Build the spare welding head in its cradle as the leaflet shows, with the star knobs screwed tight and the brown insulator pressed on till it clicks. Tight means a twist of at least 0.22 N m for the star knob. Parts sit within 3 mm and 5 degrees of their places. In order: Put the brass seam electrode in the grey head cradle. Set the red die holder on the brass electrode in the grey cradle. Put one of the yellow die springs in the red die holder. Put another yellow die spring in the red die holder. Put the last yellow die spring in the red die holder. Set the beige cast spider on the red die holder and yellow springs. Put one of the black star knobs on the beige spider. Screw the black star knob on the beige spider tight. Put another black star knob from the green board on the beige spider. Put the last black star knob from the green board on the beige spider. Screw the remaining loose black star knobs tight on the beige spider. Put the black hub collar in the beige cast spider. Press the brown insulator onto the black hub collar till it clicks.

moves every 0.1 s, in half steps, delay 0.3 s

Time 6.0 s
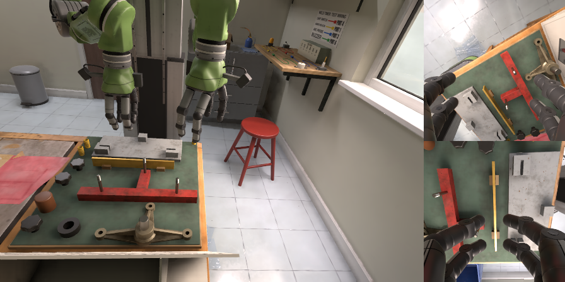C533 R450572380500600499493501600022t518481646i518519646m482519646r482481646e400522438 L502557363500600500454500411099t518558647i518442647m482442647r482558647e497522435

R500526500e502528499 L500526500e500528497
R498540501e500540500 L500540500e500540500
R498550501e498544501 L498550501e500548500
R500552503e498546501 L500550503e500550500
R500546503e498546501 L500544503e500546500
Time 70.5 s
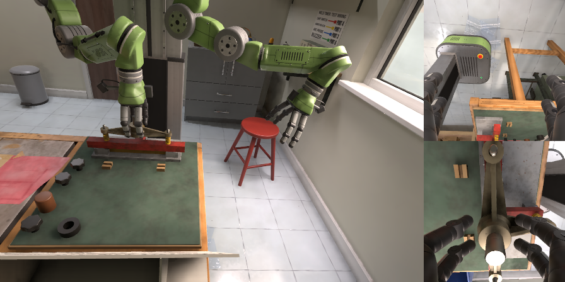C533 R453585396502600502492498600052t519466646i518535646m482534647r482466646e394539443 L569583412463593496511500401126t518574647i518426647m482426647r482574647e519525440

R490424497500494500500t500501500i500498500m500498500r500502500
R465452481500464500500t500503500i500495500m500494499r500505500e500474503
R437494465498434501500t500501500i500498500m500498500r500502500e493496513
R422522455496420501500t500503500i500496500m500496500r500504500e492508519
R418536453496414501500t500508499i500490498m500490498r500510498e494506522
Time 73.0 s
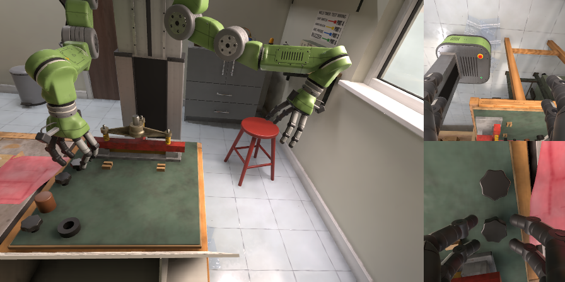C533 R416604374500600500401500510040t519472647i518528646m482528647r482472647e396540448 L569583412463593496511500401126t518574647i518426647m482426647r482574647e519525440

hold
Rt500503500i500498500m500497500r500503500
R498500501t500509500i500492500m500492500r500508500
Rt500512500i500489500m500488500r500512500
Rt500511500i500489500m500488500r500512500
R498500501t500506500i500495500m500495500r500505500
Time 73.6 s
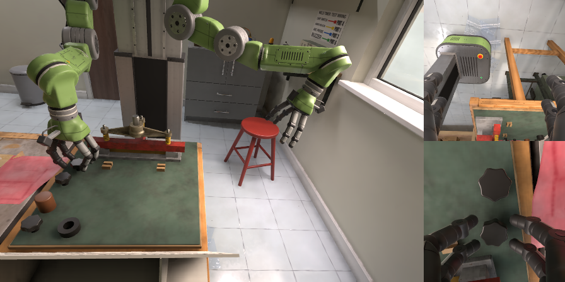C533 R416606374500600499401500510039t519473647i518527646m482527647r482473647e396541449 L569583412463593496511500401126t518574647i518426647m482426647r482574647e519525440

Rt500501500i500495500m500499500r500504500
Rt500504498i500496499m500494498r500505498
Rt500508497i500491497m500488496r500511496
Rt500510496i500488495m500485494r500513495
Rt500507497i500490496m500488495r500510496
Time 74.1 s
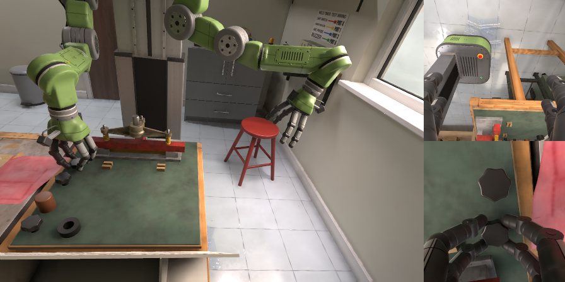C533 R416606374500600499401500510017t519484647i518517647m482517647r482483647e396541449 L569583412463593496511500401126t518574647i518426647m482426647r482574647e519525440

hold
Rt499507497r500510496
Rr500511496
hold
Ri500490496m500488496
R498498501t500508497m500487495
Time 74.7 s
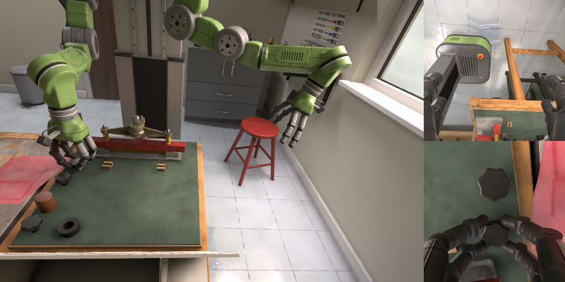C533 R415606374500600499401500510013t519486646i518515646m482515646r482485646e396541449 L569583412463593496511500401126t518574647i518426647m482426647r482574647e519525440

R498486501i500489496r500512495
R498470501
R500446500
R498422501
R498404501t499508497
R502398506500494500500t499509496i500487495m500485494r500514495e501470492
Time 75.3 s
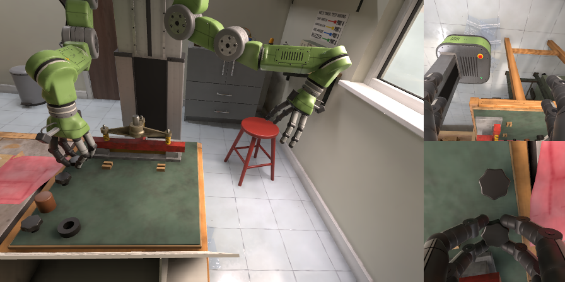C533 R415603374500600499401500510013t519486646i518515646m482515646r482485646e396540449 L569583412463593496511500401126t518574647i518426647m482426647r482574647e519525440

R520406522500478500500e497480500
R539424543501458502500e489486509
R555458564501438502500e481494518
R566490575503424500500e470496523
R571502584503418500500e464494518
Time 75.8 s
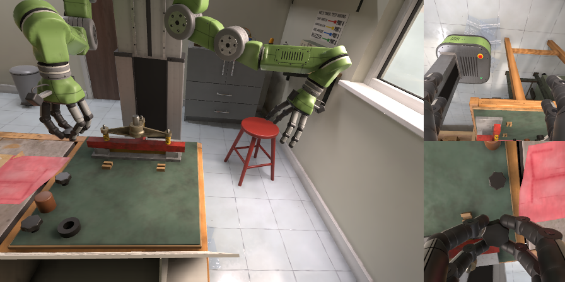C533 R417578376500600498400500503012t519486646i518515646m482515646r482486646e395533449 L569583412463593496511500401126t518574647i518426647m482426647r482574647e519525440

R571504584502416499500
R571506584502416499500
R571506582500418500500
R566506575500424500500e488508471
R556506565502434499500e499514473 Le500500500
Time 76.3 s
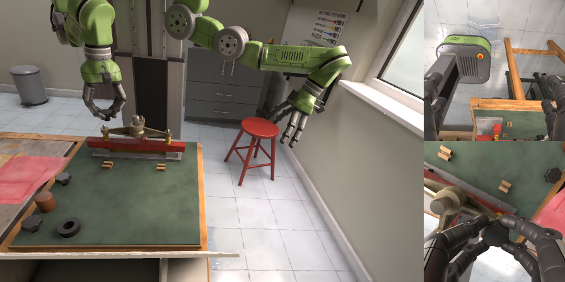C533 R435573396500600498421499439012t519486646i518515646m482515646r482486646e387532453 L569583412463593496511500401126t518574647i518426647m482426647r482574647e519525440

R534510544503456498500
R518514524502478499500
R506510511502490499500
R501504504
hold
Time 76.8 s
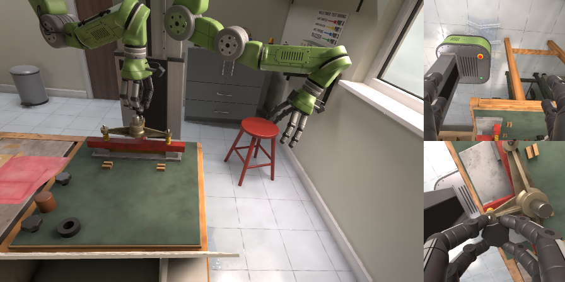C533 R451575414500600497473498404012t519486646i518515646m482515646r482486646e384533447 L569583412463593496511500401126t518574647i518426647m482426647r482574647e519525440

hold
hold
R497500500
R496502498501502502500
R497504500
R498504501
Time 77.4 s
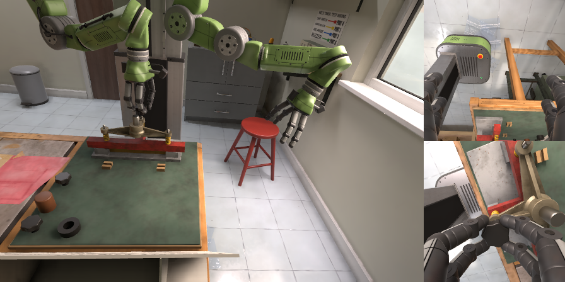C533 R452577415501600498477498403012t519486646i518515646m482515646r482486646e384534447 L569583412463593496511500401126t518574647i518426647m482426647r482574647e519525440

R498506501
R498508501
R498510501
R498510501
hold
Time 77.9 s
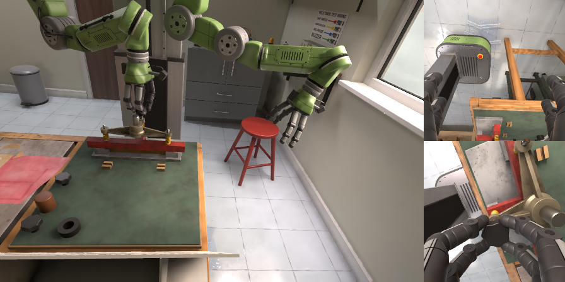C533 R452578415500600499476499403012t519487646i518515646m482515646r482486646e384534447 L569583412463593496511500401126t518574647i518426647m482426647r482574647e519525440

R497502500
hold
Rt499507498i500489496m500487495r500511496
R498500501500508500500i500489495r500512495
R500500500500550500500
R499500498499594498500
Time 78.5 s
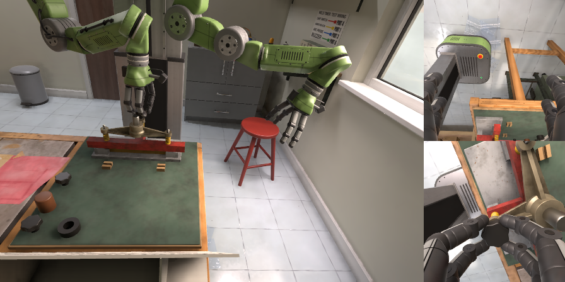C533 R452580415500600499476499403012t519486646i518515646m482515646r482486646e384535447 L569583412463593496511500401126t518574647i518426647m482426647r482574647e519525440

R499500498499612498500t500509497i501488496m501486495r501513495
R502500499500616500500i501488495m501485494r501514494
R500500497500618500500t499509496
R500500497500618500500
R500500497500618500500e506504498
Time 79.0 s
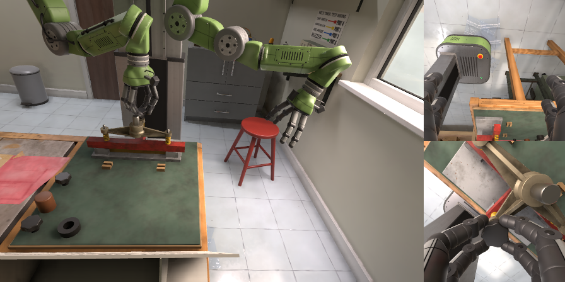C533 R452580415500600499426499433012t519486647i518514646m482515646r482485646e385539447 L569583412463593496511500401126t518574647i518426647m482426647r482574647e519525440

R498500497500616500500e500494500
R498500497500616500500e500494500
R498500497498616501500
R496500498498618501500e500504500
R496500498499618498500e497498502
